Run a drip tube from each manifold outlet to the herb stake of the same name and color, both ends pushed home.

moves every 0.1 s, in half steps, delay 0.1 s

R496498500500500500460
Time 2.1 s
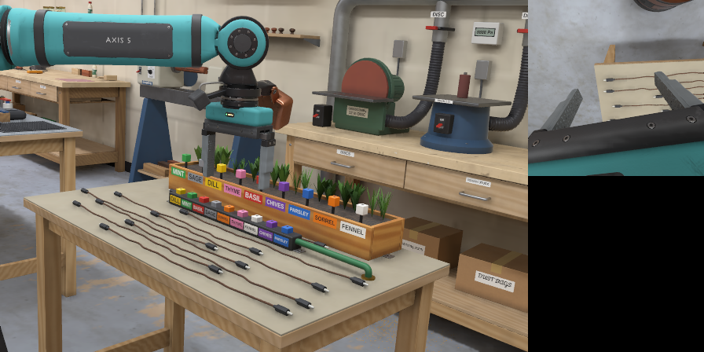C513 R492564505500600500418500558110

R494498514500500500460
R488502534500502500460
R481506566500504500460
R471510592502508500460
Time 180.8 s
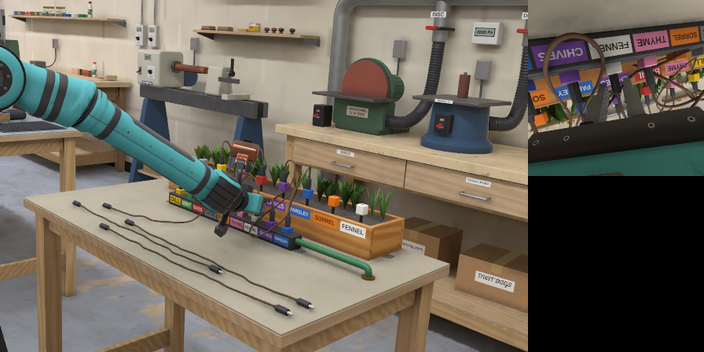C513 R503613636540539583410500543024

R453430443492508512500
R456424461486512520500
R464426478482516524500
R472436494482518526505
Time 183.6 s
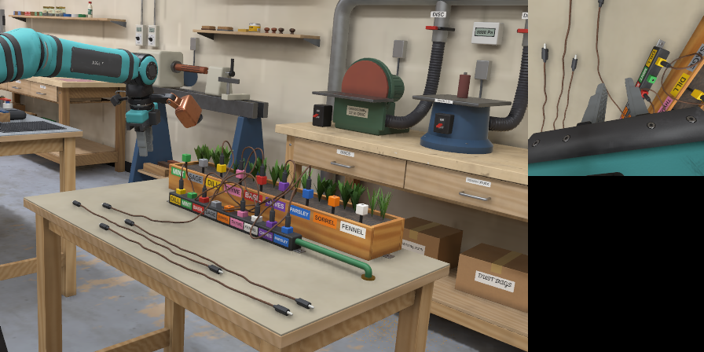C513 R422585662506598518524481595029

R405534543502538534500
R414546539502536536500
R430564531502534536500
R446582523502532538500
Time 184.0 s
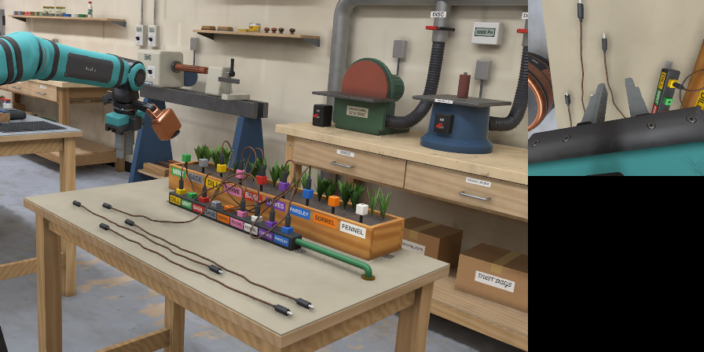C513 R405590670493598519548486587029

R462600516500528536500
R472610510500522530500
R482608506500514520500
R488594502
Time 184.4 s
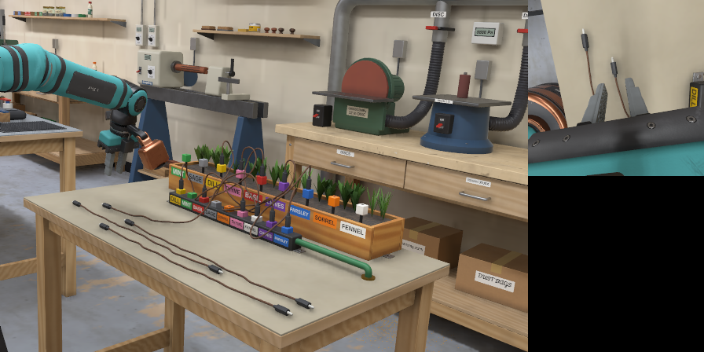C513 R398605673477595522564497577029

R494566500
R498534498
R500510498
hold
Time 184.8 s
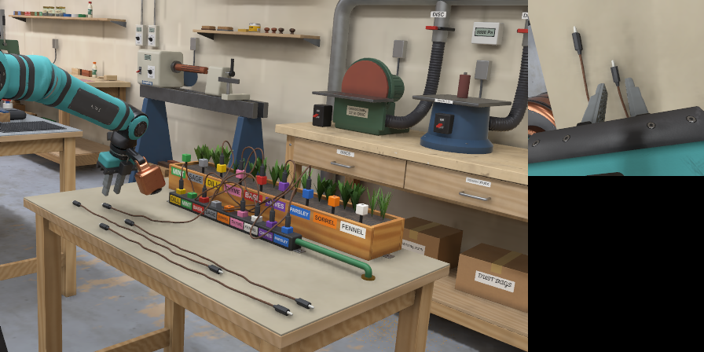C513 R396619674473594523566500575029

hold
hold
hold
R502496496
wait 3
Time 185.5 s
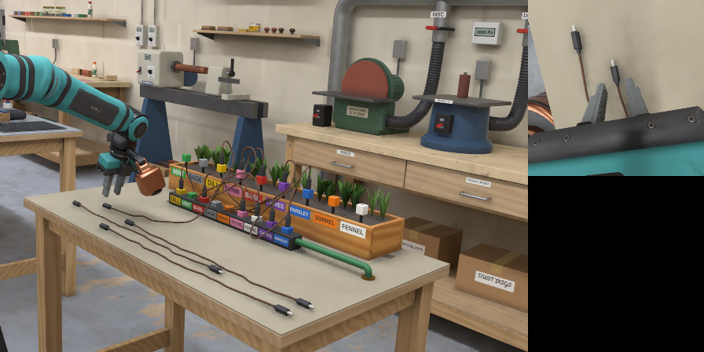C513 R396619674474594523566500575029

R500500500
R492514504
R484530510502502502500
R480544512
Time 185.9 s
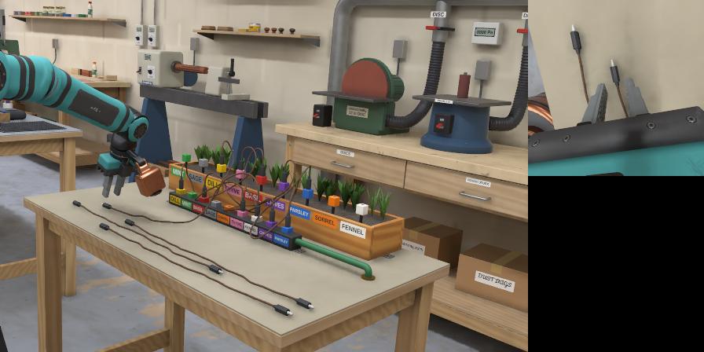C513 R396620674474594523566500575029

R484548510
R492542506500500500500
R496532502
hold
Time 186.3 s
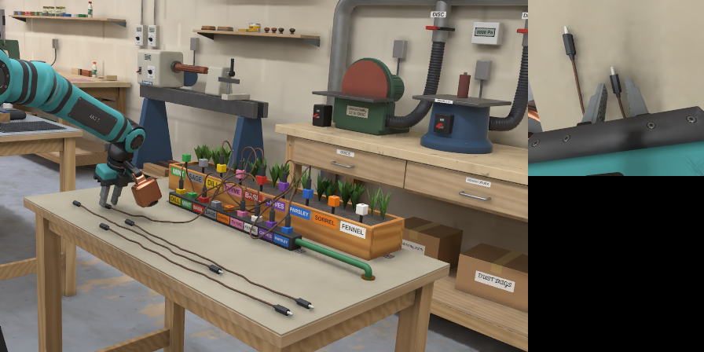C513 R393628676473593524567500575029

R500506498
hold
R500500498500500500471
hold
hold
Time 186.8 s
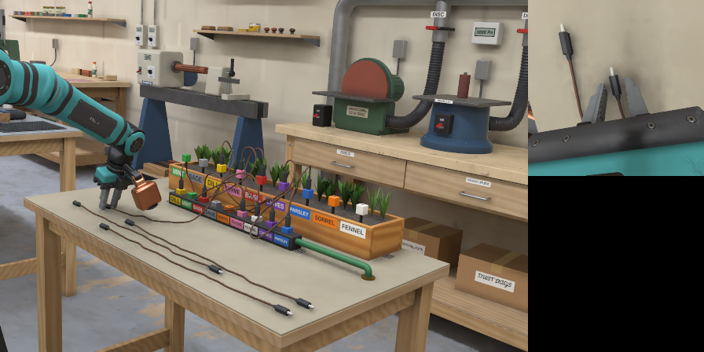C513 R393629676473593524567500575029

hold
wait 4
R500480498
R502456496
R508422494500498498500
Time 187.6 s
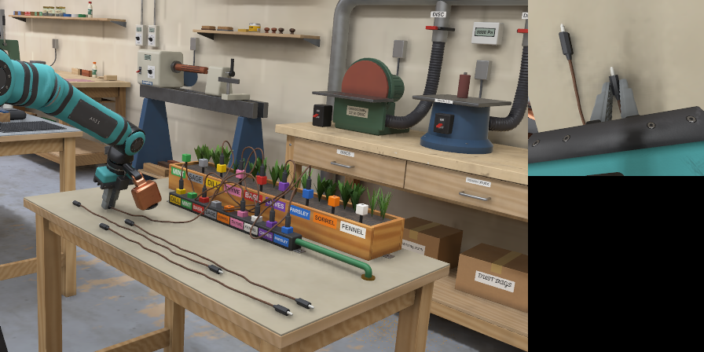C513 R393629676473593524567500575013

R514398490500496494500
R524380488502492490500
R534372484502488484500
R546370477504482476500
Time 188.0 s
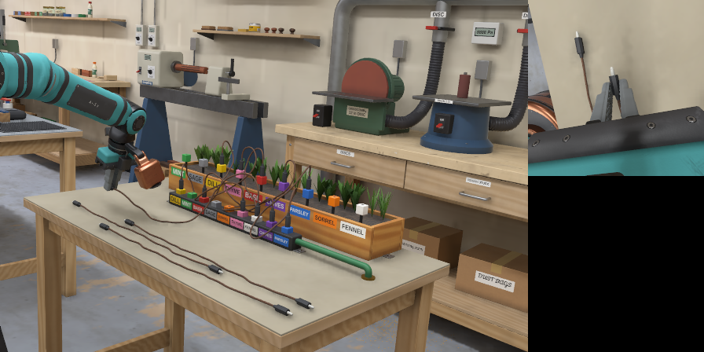C513 R396612675476594523565498576013

R560374473504478470500
R578388465504474466500
R595404457504472464500
R611424451506472462500
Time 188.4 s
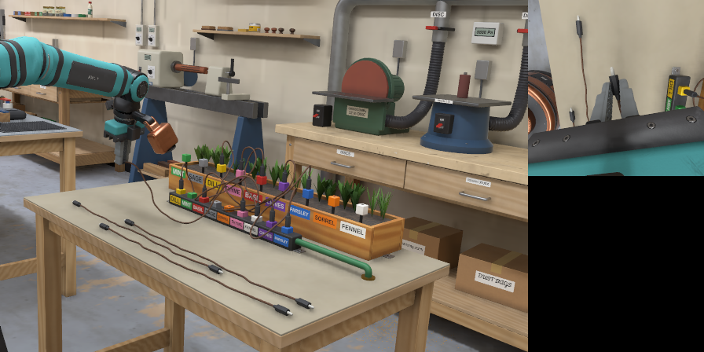C513 R406593671489597523553486584013

R621442447506472462500
R629458442506472462500
R631470440504472462500
R633480440504472460500
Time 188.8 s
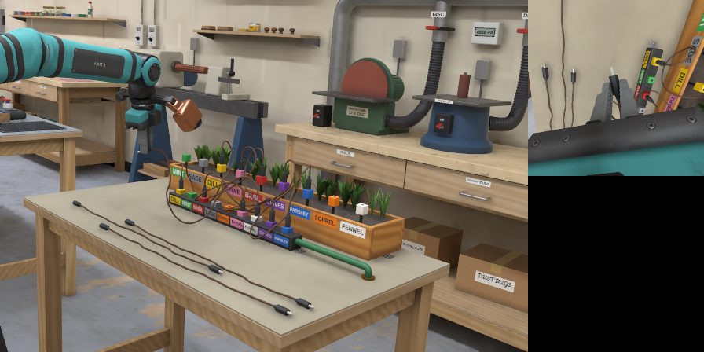C513 R426583662505597525534474591013

R633484440504472460500
R633486440506472460500
R633488440506472462500
R635488440506472462500
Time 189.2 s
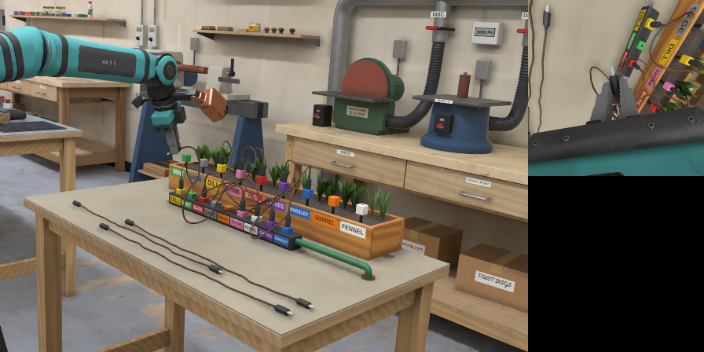C513 R448581653521593530512467594013

R635488442504472462500
R633488440504474462500
R631490440506474462500
R631490440506474462500
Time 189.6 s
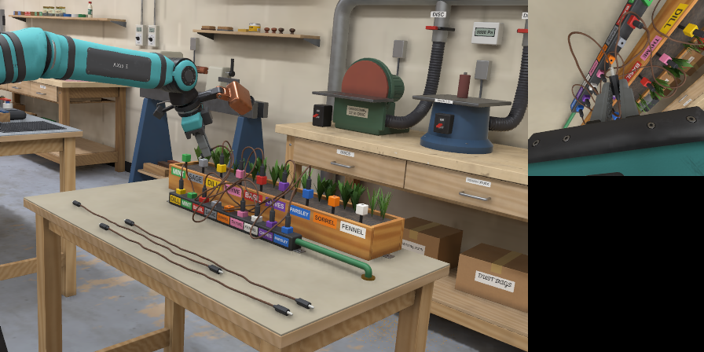C513 R470579643535586536490465593013

R631488442506472460500
R631488442506472462500
R631488442506472462500
R631488440506474462500
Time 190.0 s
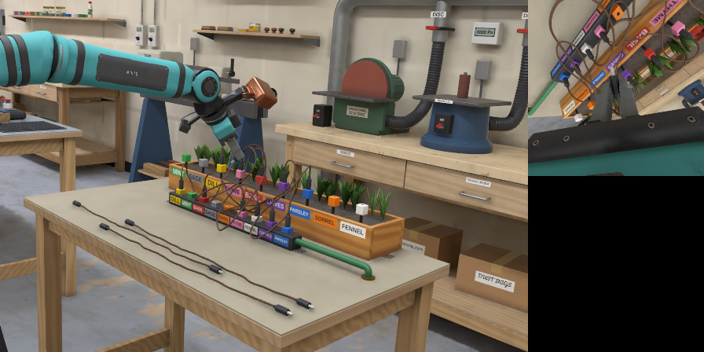C513 R492577634546577545468467589013

R629488442504474462500
R629490442504474462500
R627490442504474462500
R627490442506474462500
